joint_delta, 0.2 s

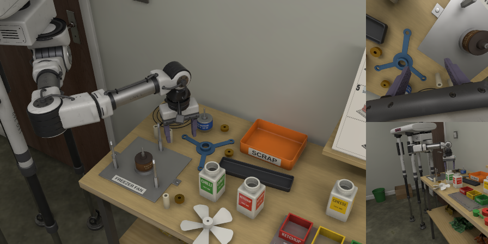R joints 74 95 -87 113 95 -90 -76, 675 -132 93, 1 0 -100, -90 -44 -1, 72. Torso joints 645. Base. Camera 883 -1124 998, -15 75 -64, 99 16 -5

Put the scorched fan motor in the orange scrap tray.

R586508519560521489681500 T502 B500500500
